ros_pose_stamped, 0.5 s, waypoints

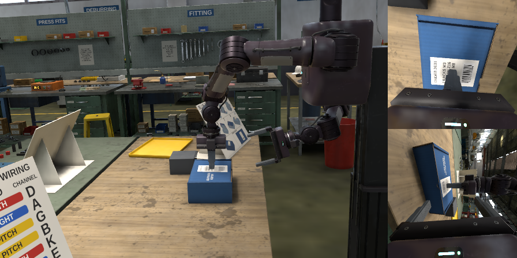R 311 -30 151, 97 2 -26, 26 0 97, 110. L 476 -24 91, 2 0 -100, -100 -2 -2, 0. Base. Camera 353 1417 575, 12 -97 -23, -99 -12 -5
right_pose: {position: {x: 0.3108, y: -0.0303, z: 0.1507}, orientation: {x: 0.556, y: 0.566, z: 0.436, w: 0.424}}
right_gripper: {position: 0.1096}
left_pose: {position: {x: 0.4760, y: -0.0239, z: 0.0911}, orientation: {x: -0.716, y: 0.699, z: -0.007, w: 0.008}}
left_gripper: {position: 0.0000}
base: {forward: 0.0000, left: 0.0000, turn_left: 0.000}

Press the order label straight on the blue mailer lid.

right_pose: {position: {x: 0.3116, y: -0.0300, z: 0.1501}, orientation: {x: 0.557, y: 0.566, z: 0.436, w: 0.424}}
right_gripper: {position: 0.1100}
left_pose: {position: {x: 0.4621, y: -0.0248, z: 0.0998}, orientation: {x: -0.715, y: 0.699, z: -0.006, w: 0.007}}
